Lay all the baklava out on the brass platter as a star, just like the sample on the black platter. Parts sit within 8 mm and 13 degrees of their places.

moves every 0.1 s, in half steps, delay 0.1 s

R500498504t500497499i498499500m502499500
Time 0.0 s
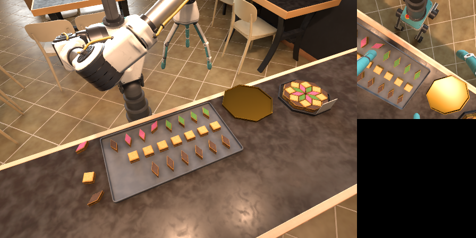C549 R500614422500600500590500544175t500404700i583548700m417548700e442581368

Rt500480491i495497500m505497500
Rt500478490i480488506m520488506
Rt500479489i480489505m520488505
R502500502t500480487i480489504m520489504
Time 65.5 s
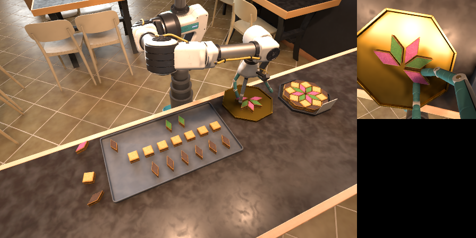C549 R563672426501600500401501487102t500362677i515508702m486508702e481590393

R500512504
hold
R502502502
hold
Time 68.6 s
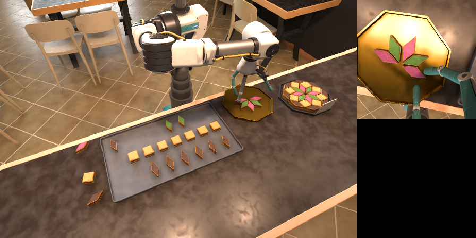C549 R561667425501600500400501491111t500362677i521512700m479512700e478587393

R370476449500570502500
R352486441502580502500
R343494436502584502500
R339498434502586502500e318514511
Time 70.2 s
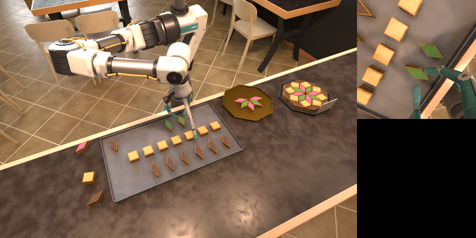C549 R493669398500600501461500592111t500362677i521512700m479512700e405594402

R502528500
R502536500498504502500
R502532500
R500520502
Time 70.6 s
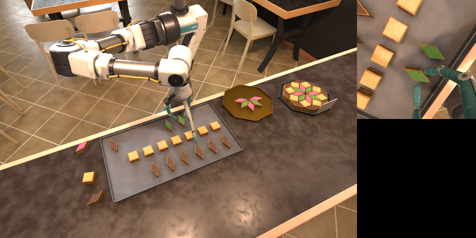C549 R494672397500600500462500593111t500362677i521512700m479512700e406595401

hold
hold
hold
R502498502
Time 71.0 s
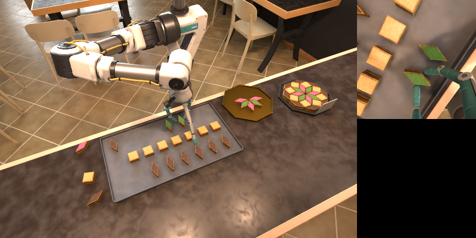C549 R493675397499600500463500593111t500362677i521512700m479512700e406596401

hold
Ri498499501m502499501
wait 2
Ri498499501m502499501
hold
Ri497499500m503498500
Ri496498500m503498500
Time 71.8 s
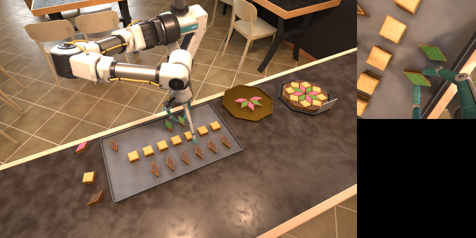C549 R493675397499600500463500593107t500362677i518510701m482510701e406596401

Rm504498500
Ri496498500
Ri495497499m505498499
hold
hold
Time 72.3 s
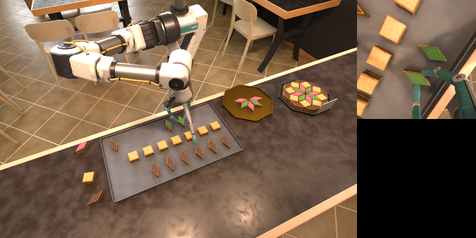C549 R493675397499600500463500593103t500362677i515509702m484509702e406596401

R502474502i496499499
R504450504500498500500
R519434512500496500500
R538434523500492500500e531464495
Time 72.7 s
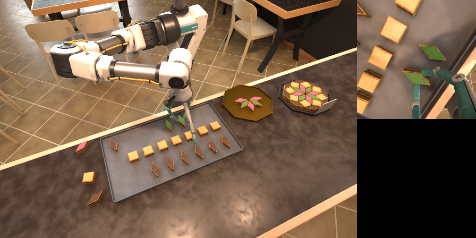C549 R494673397500600500463500593102t500362677i515508702m484508702e406595401

R567446536500486500500
R590460548500482502500
R613476560500476500500
R629488567500474500500e635462465
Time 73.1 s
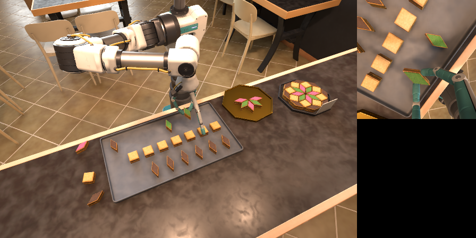C549 R502664401500600500457500590102t500362677i515508702m485508702e414589399

R638494574500472498500e645462472
R642496574500472498500
R642498576500470498500
R642500576502470498500
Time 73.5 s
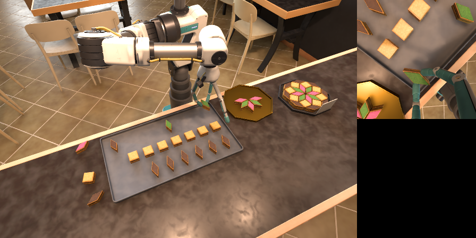C549 R522662411499600499445500583102t500362677i515508702m485508702e437582394

R642498574502470498500
R640500574500472498500e651494513
R632506571500474498500e641496520
R621516566500476498500
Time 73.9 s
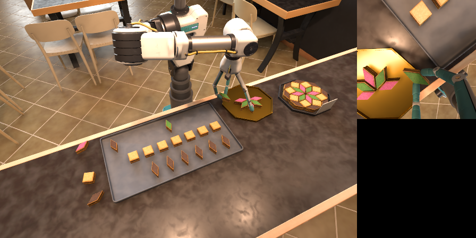C549 R545662422499600500432499573102t500362677i515508702m485508702e463580393

R600526555500480498500
R577532541500484498500
R548526526500490498500
hold
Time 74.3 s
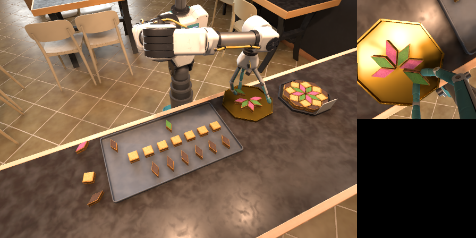C549 R562666431499600500424499565102t500362677i515508702m485508702e482581396

hold
hold
hold
R500514502500506498500
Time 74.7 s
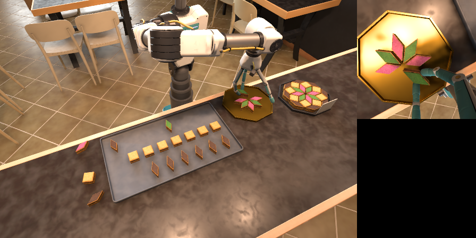C549 R565668432500600500422500563102t500362677i515508702m485508702e485582397

R498528502498510498500
R498536502
R498532502
R502522504500502500500
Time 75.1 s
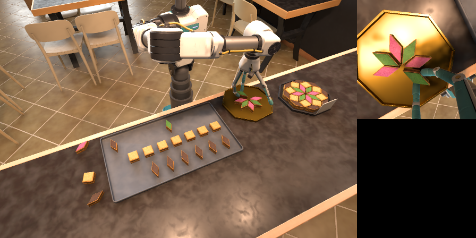C549 R565671432501600500424501566102t500362677i515508702m485508702e485583396

R502516502
hold
R500504502
hold
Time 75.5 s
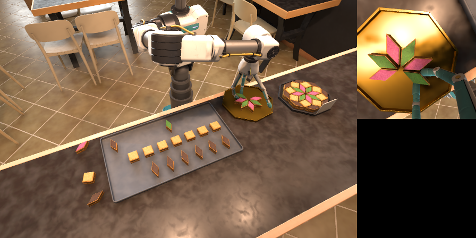C549 R565675432501600500425500566102t500362677i515508702m485508702e485585396

hold
hold
Ri503502500m497502500
Ri502501500m498501500
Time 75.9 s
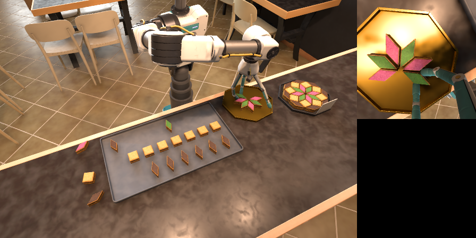C549 R565675432501600500425501566102t500362677i515508702m485508702e485585396

Ri502501500m498501500
Ri502501499m498501499
Ri502502499
Rm498502499
Ri501502499
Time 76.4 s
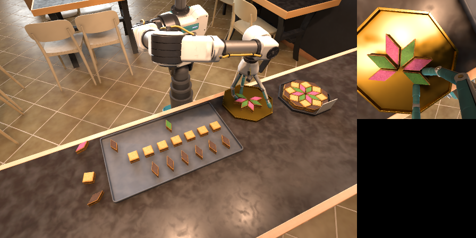C549 R565675432501600500425500566107t500362677i518510701m482510701e485585396

Ri502501499m498502499
Ri502501499
hold
Ri501501500
hold
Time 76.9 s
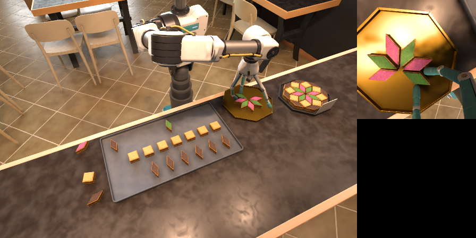C549 R565675432501600500425500566111t500362677i521512700m479512700e485585396

hold
R502474502
R498452502
R482436494500504500500
R459438486500510500500
R424448473500518500500
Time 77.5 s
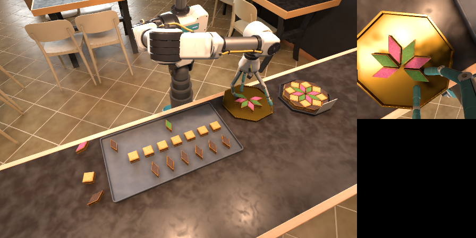C549 R564670432501600500425501566111t500362677i521512700m479512700e484583396

R395462463500524500500e381478482
R370476453500530502500
R352486447500534502500
R342494442500538502500
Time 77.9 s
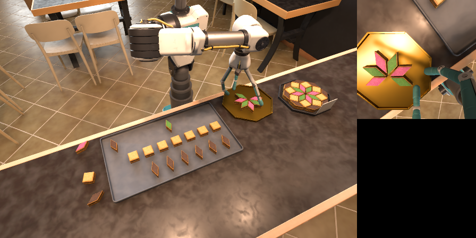C549 R550663427501600500433501574111t500362677i521512700m479512700e468579394

R338496440500538502500
R343498432500540502500e318524513
R350498423500538502500
R355498415500538502500
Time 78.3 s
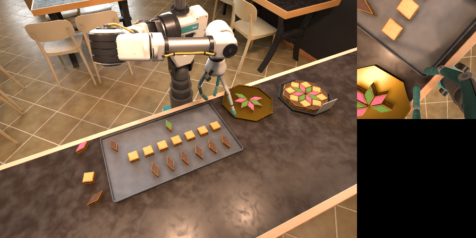C549 R525662417501600500450501587111t500362677i521512700m479512700e439581394

R353498409500538502500
R347498411500538502500e337562554
R339498416500538502500e342564569
R331498429500538502500e347570581
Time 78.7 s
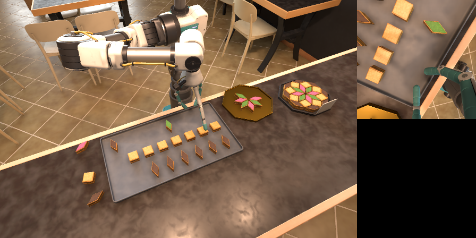C549 R501662403501600500469501595111t500362677i521512700m479512700e412589400

R324498443500538502500e352578594
R323498459500538502500
R324498471500540504500
R327498477500540504500
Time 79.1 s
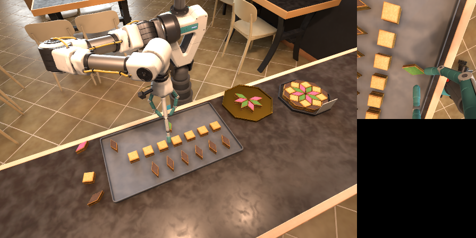C549 R474662392501600500490500599111t500362677i521512700m479512700e388600414

R334498474500538504500
R336496464500538504500
R337496452500538504500
R336496444500538502500
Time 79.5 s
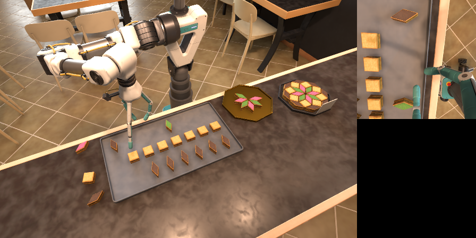C549 R447662388501600500511500599111t500362677i521512700m479512700e373615430

R334496442500540502500e473560560
R335496440498540502500e478548550
R338498440498538504500e482530541
R346508443498536504500e485510535
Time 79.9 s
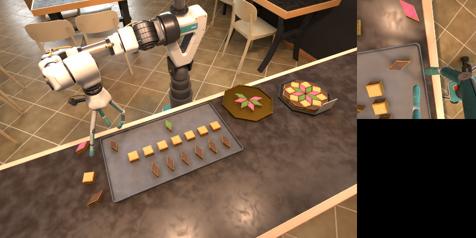C549 R421662379501600501532499595111t500362677i521512700m479512700e367625441

R360520448500532504500
R383532458500528504500
R411540466498522504500
R444532479
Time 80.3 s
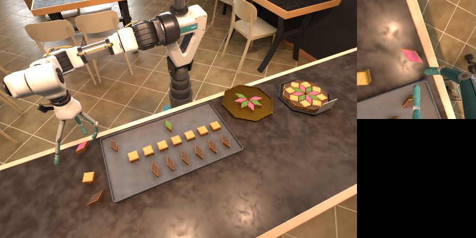C549 R398665371501600501549499587111t500362677i521512700m479512700e365627446

hold
hold
hold
hold
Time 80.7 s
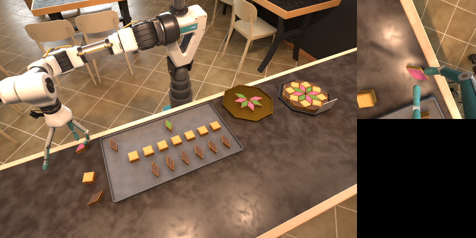C549 R390670368500600500554500584111t500362677i521512700m479512700e364628448

R502496502500500500500
hold
R504506502
R506522504500498500500
R505534506
